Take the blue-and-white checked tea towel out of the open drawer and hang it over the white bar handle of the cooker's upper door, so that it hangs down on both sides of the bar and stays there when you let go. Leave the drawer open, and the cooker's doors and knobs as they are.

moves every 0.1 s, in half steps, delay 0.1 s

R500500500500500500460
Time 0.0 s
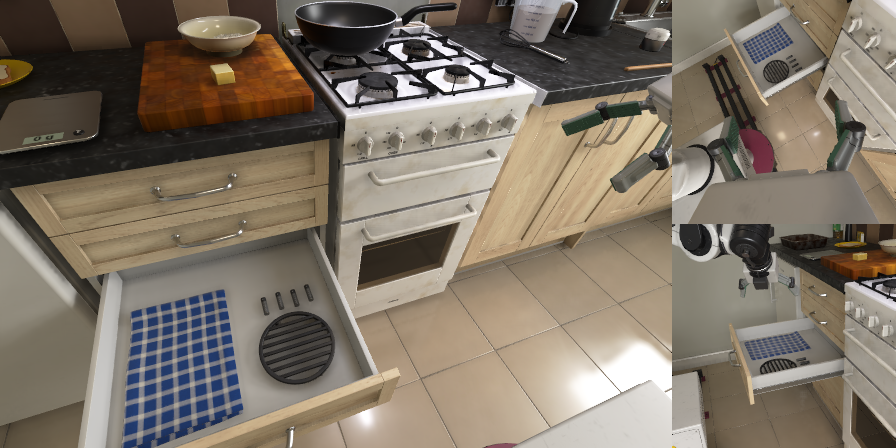C543 R593566359430571503504500600126e609487238

R469506502500498498500
R421516506501494496500
R374526509499492494500
R349532510499490494500
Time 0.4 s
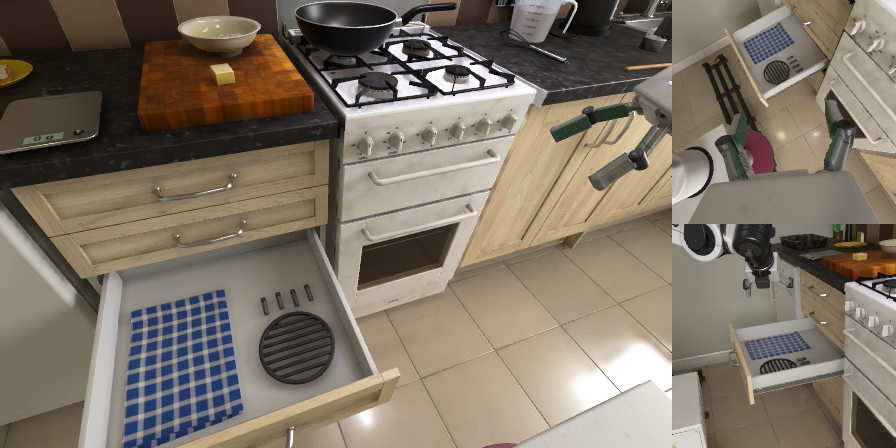C543 R587567359430572502503500600101e610487238

R339534510499490494500
R335534509501490494500
R333534509501490494500
R333536509501490494500
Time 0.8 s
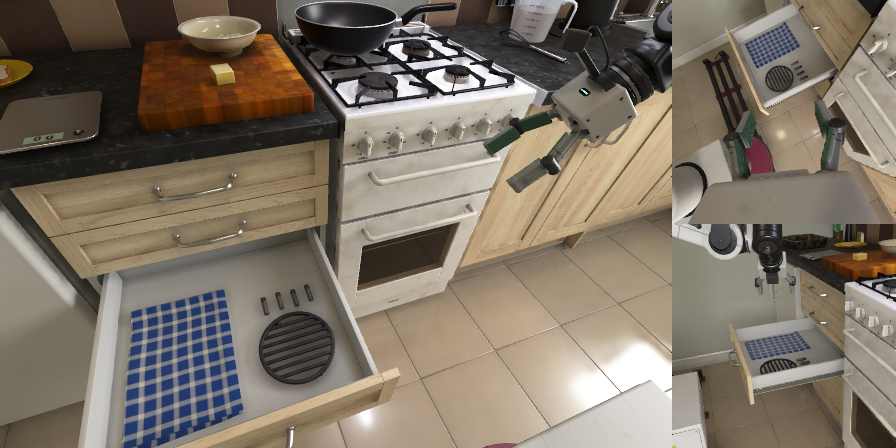C543 R559573361434575497496500600086e613487244

R333540507501490494500
R334544503501490494500
R337552497501490494500
R338558491501490494500
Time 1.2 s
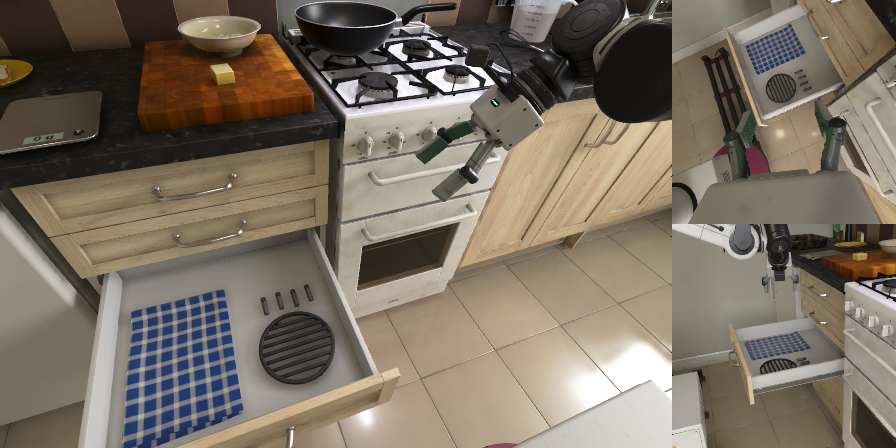C543 R536579362437577494492500600086e612486251

R346566487501490494500
R351570482501490494500
R360574475501490494500
R367578471501492494500
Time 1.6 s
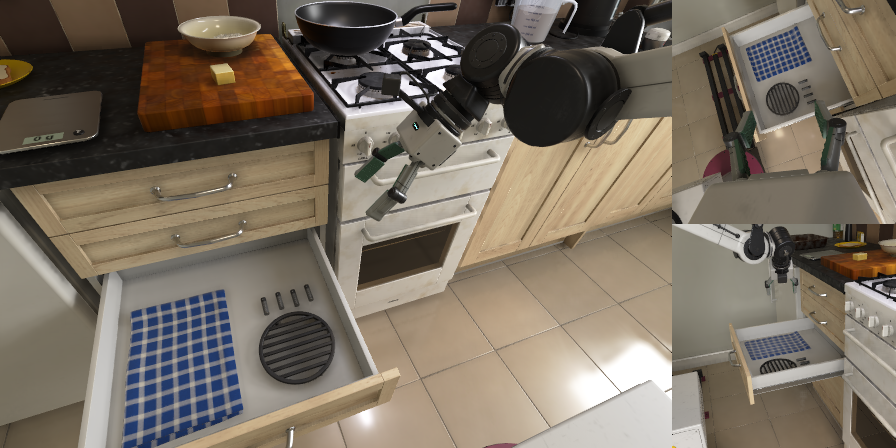C543 R513589360440579491486500599086e605487263

R374584468501492494500
R381588463501492496500
R386592460501492496500
R393596456501494496500
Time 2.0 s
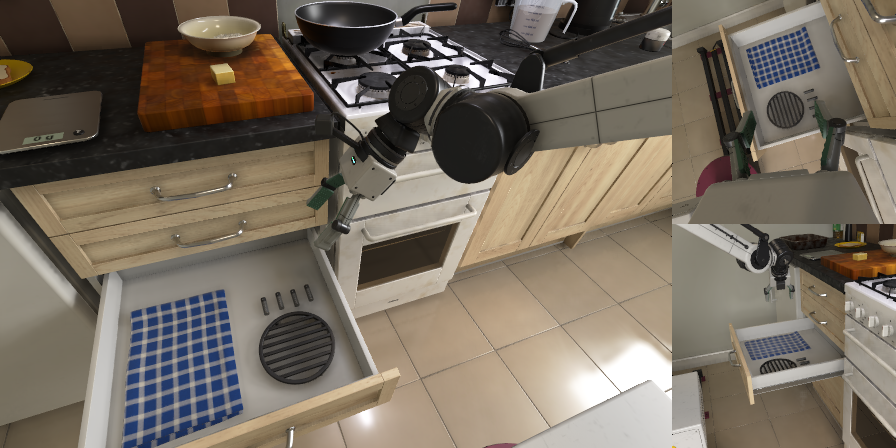C543 R491603355443581489481500598086e592491276

R395598452501494496500
R398600451501494496500
R400602451501492496500
R400602451501492494500
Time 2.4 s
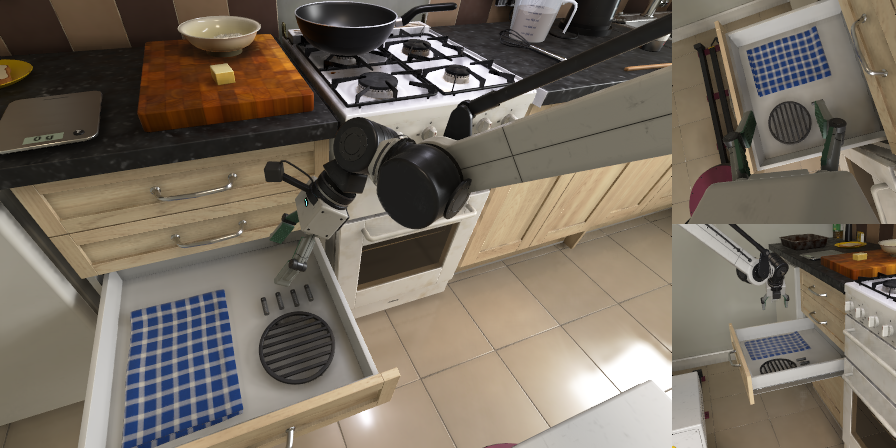C543 R474619347445583487478500597086e579497284

R402602451501492494500
R400602449501494494500
R400602449501494496500
R400602449501492496500
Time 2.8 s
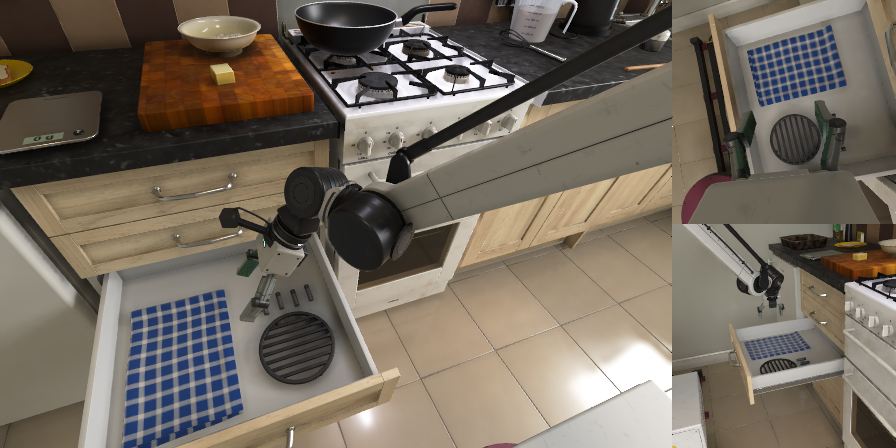C543 R461633340448584486474500597086e567503288

R400602449501492496500
R402602449503492496500
R402604449503494495500
R402604449503494495500
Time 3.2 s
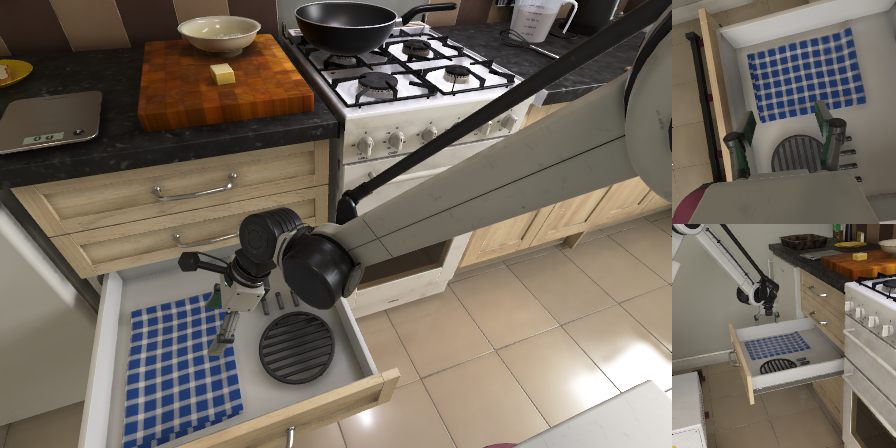C543 R445649332450585485470500596086e552514292

R419584459501494496500
R448554473
hold
hold
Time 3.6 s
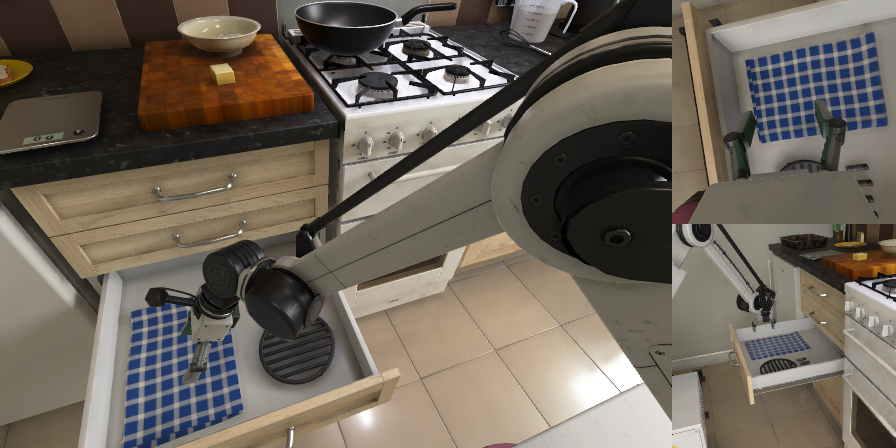C543 R433661327453587484468500595086e539525293

hold
hold
R498504500
R487534495
R472568488
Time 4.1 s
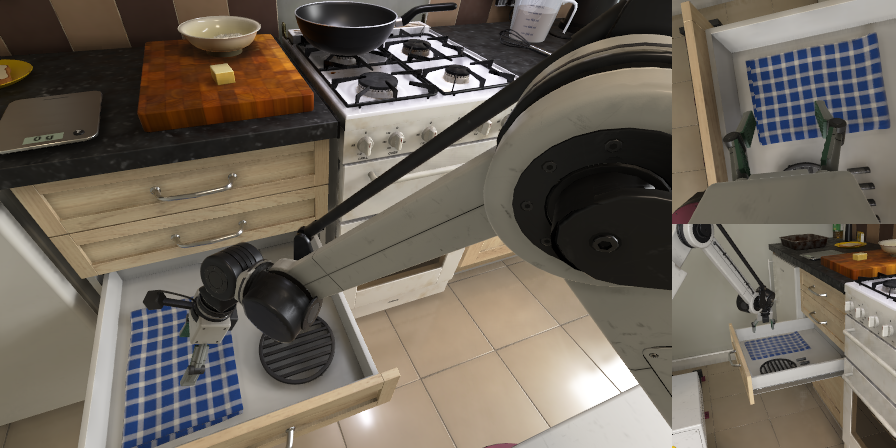C543 R433662326453587484468500595086e537527293

R460596484
R457606483
R458608483
R460602484
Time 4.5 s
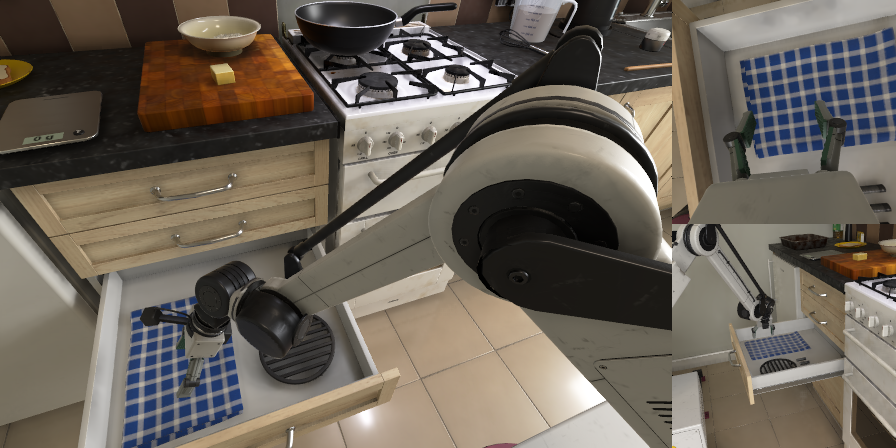C543 R428674324453587484468500595086e531535294

R470586488
R479566492
R487552495
R491544496
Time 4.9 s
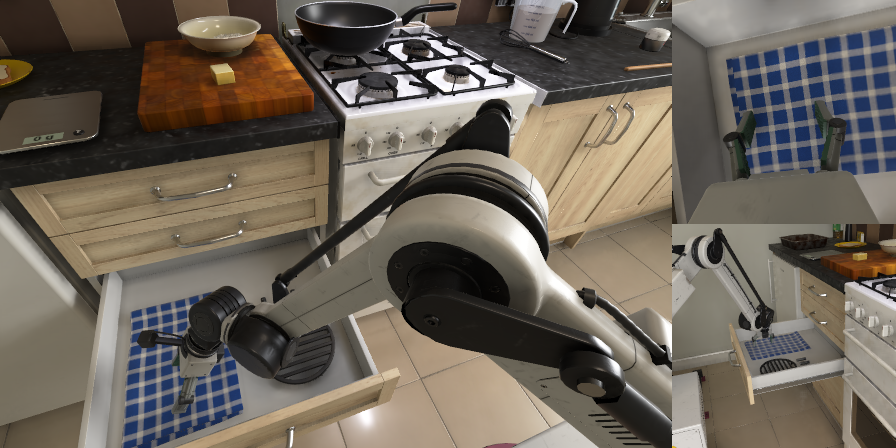C543 R422689322453587484468500595086e523549296

R495532497
hold
hold
hold
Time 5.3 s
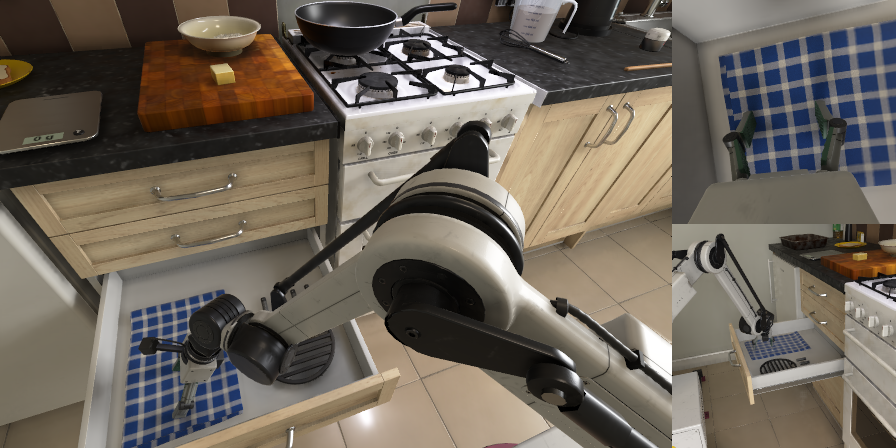C543 R422693322452586484468500595087e522551296

R498512500500500500490
R498512500500500500490
R498512500500500498490
R498514500500500498490
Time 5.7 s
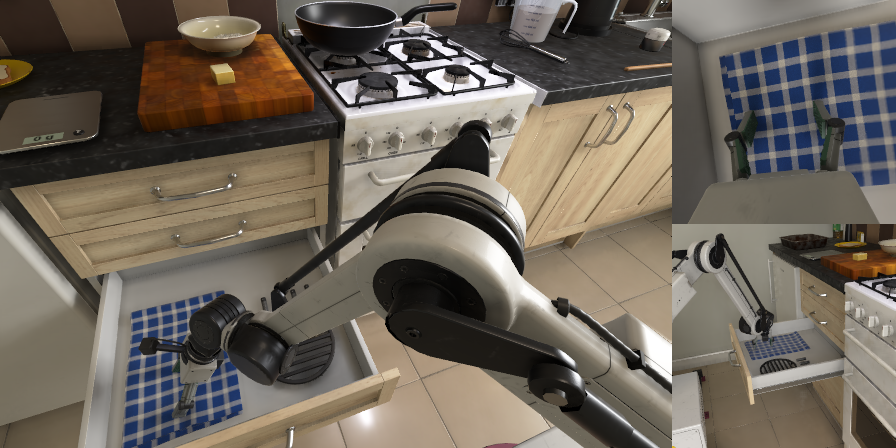C543 R422692322452586484468500595080e522551296

R498514500500500498490
R496516499500500500490
R496516499500500500490
R496516499500500500490
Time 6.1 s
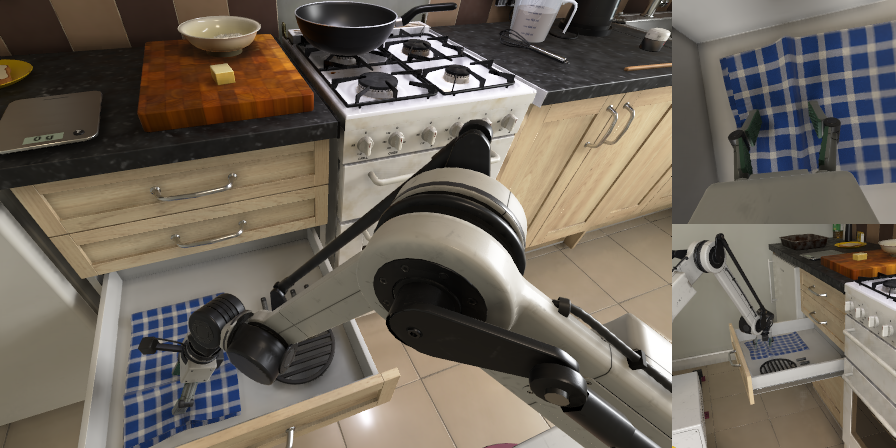C543 R422692322453586484468500595065e522551296

R498516500500500500490
R498518500502500500490
R498518500502500498490
R496518499502500498490
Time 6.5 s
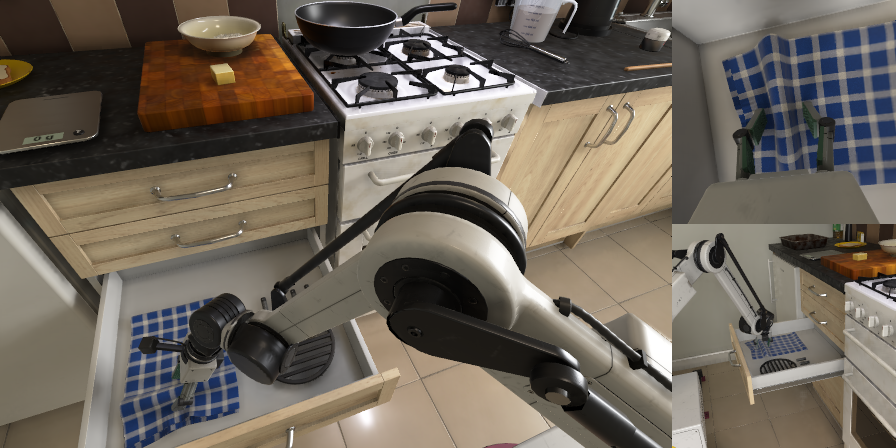C543 R422692321452586483468500595050e522551296

R496518501500500498490
R496518501502500500490
R496518501502500500490
R498518502502500500490
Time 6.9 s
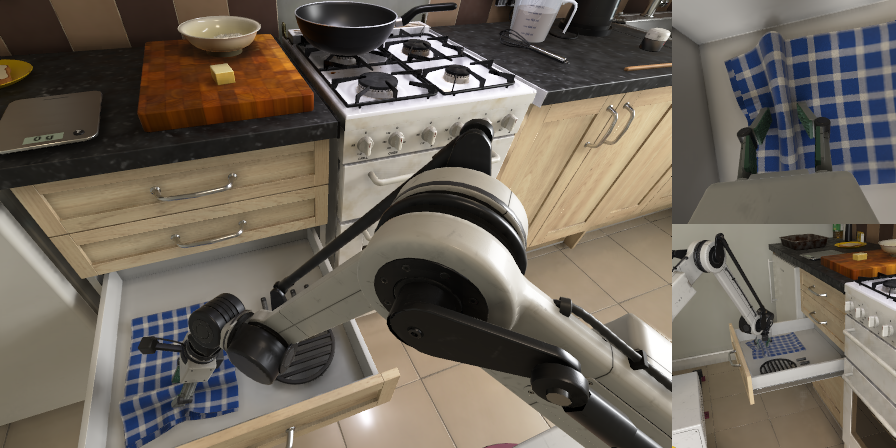C543 R422692321453586483468501595036e522551296

R498518502502500500490
R498518502502500498490
R496518501502500498490
R495518503502500498490
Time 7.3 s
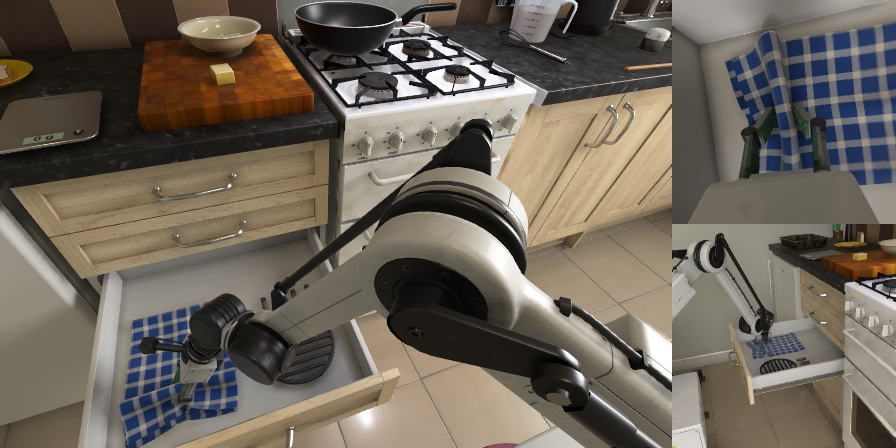C543 R422692321453586483468501595022e522551296

R495518503502500500490
R497518504502500500491
R498516502502500500492
R498516500502500500493
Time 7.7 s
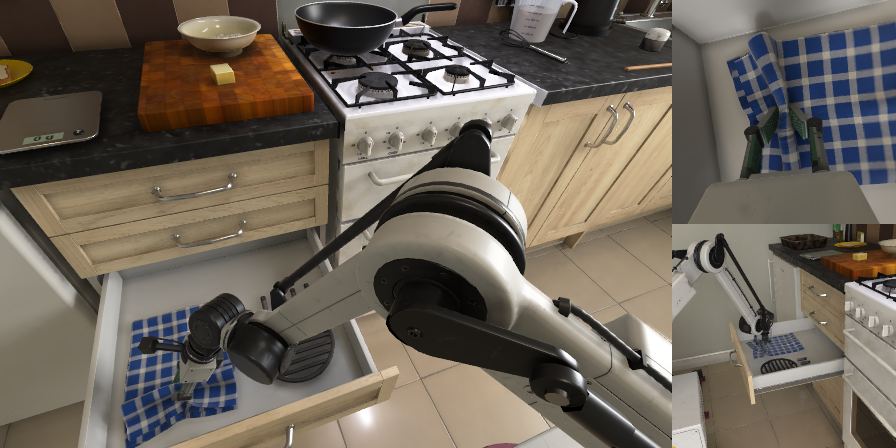C543 R422692322452586483468501595013e522551296

R498516500502500498495
R498516500500500498495
hold
hold
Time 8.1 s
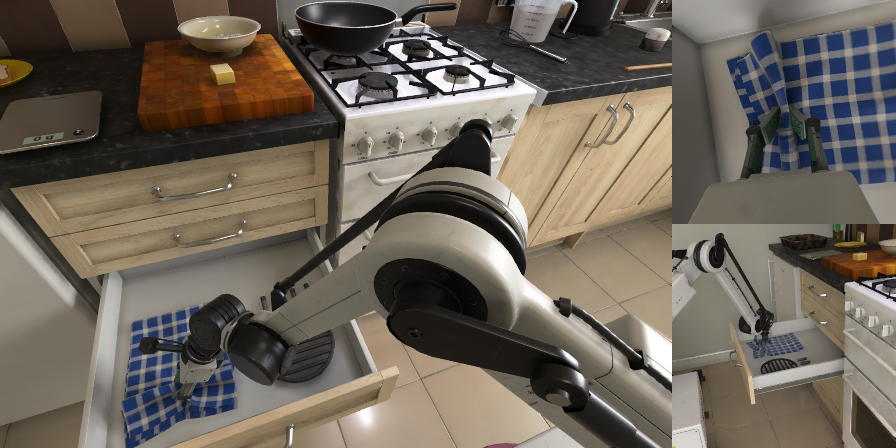C543 R422692322452586484468500595007e522551296

hold
R498484500506500501500
R498450498511500504500
R498416498517500508500
R501394496519500508500
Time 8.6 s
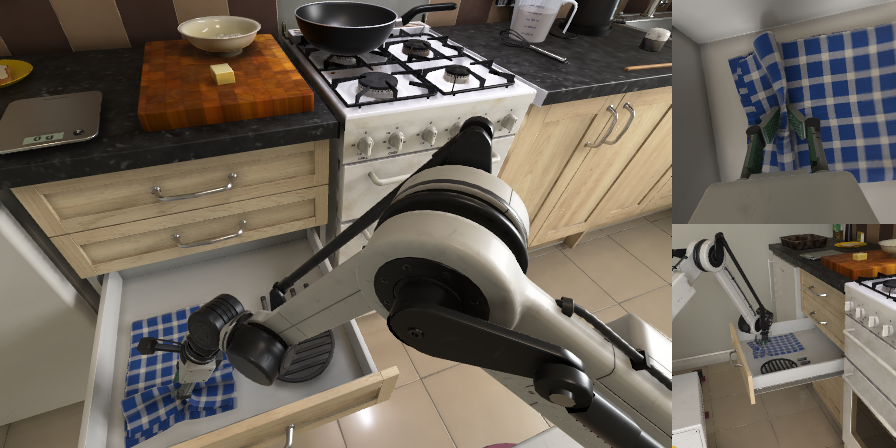C543 R421690322452587486468498595006e522549295

R506390499519500506500
R510388502519500506500
R519380508521500508500
R530374512522498511500
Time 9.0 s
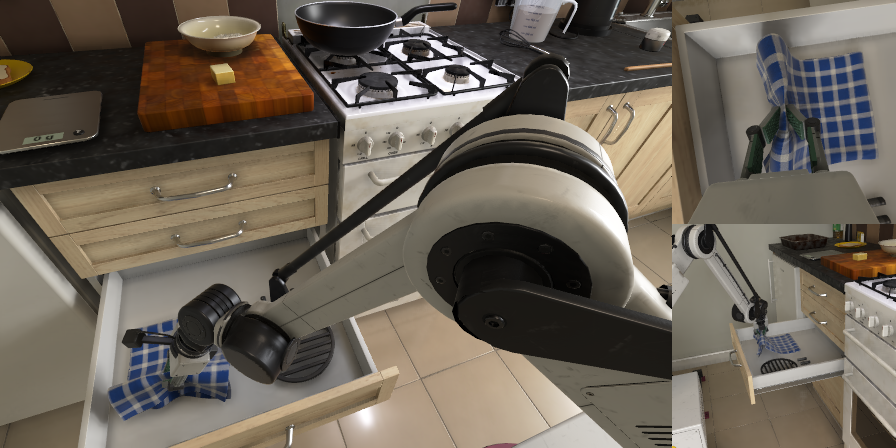C543 R422672322449586495468486594006e531531288

R541366521522498513500
R552366527524498513500
R557366530524500513500
R561366531526500513500
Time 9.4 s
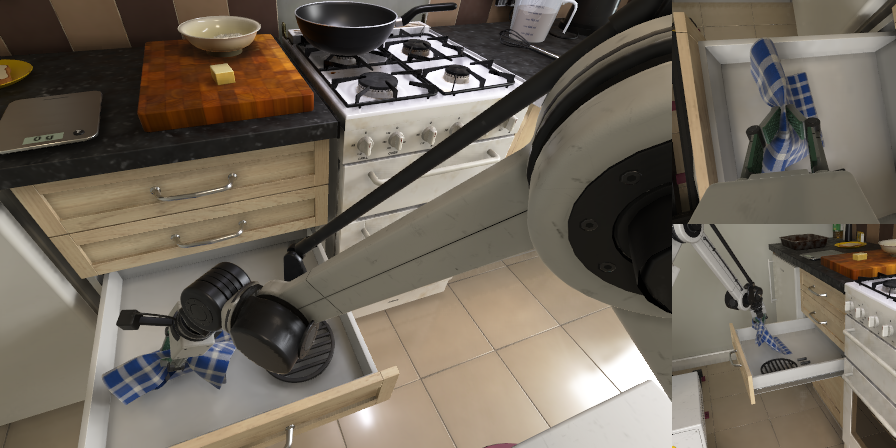C543 R429651325444582505469473591006e544516283

R565368534528500512500
R568370536529500510500
R574374540531502508500
R579380543531502508500
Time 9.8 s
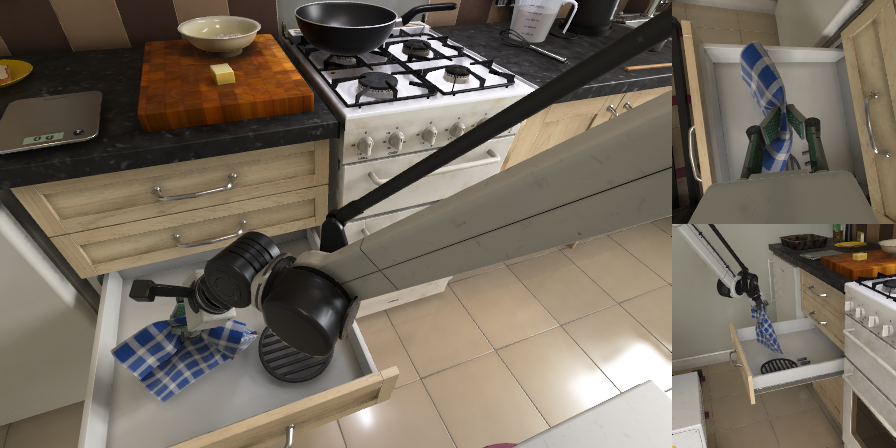C543 R437633329439578515470460587006e556505278

R587390544529502506500
R592402547525502505500
R596416548520504504500
R596428550
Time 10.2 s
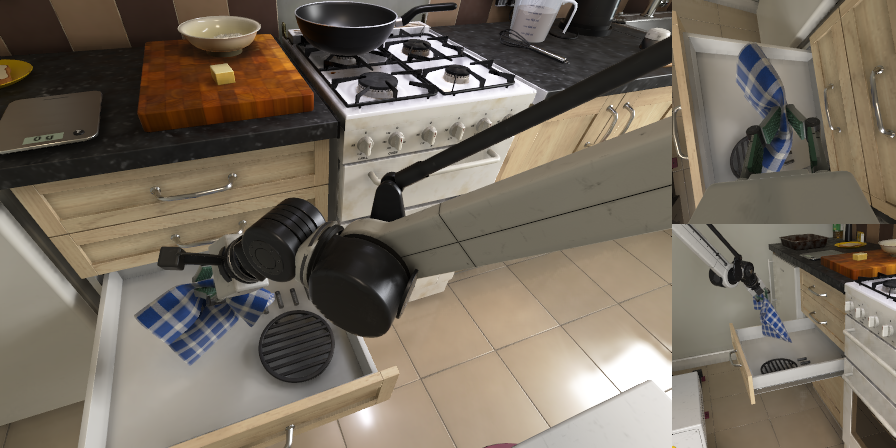C543 R450615336437573527473447580006e574496272

R598440549
R600448551504502501500
R602458551504502501500
R604464552
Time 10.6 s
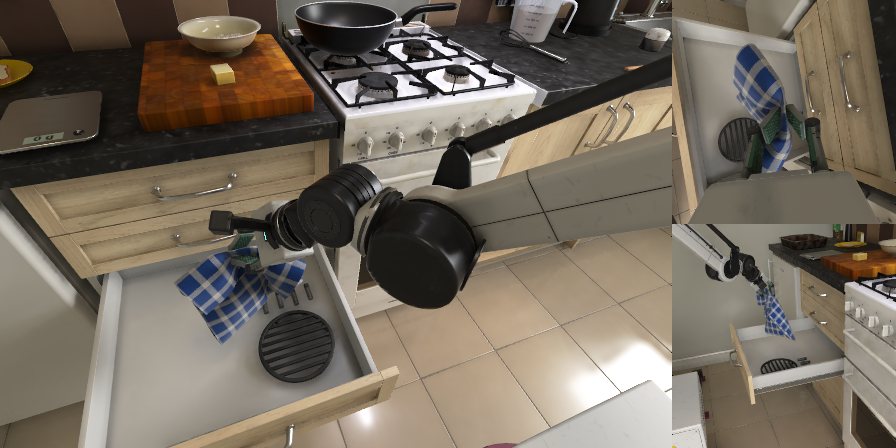C543 R465604344437571532474442578006e588490267

R605468554504502501500
R605472554
R607474555
R607474555502502500500
